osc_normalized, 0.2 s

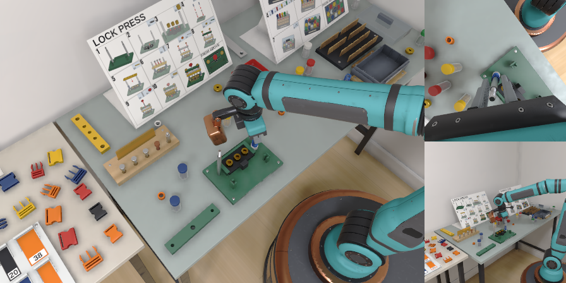R 471 -35 84, -16 -15 -98, -68 74 0, 27. Camera 304 525 949, 26 -47 -84, -88 -48 0

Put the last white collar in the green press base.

[-0.002, 0.004, 0.181, 0.000, 0.000, 0.000, 0.52]
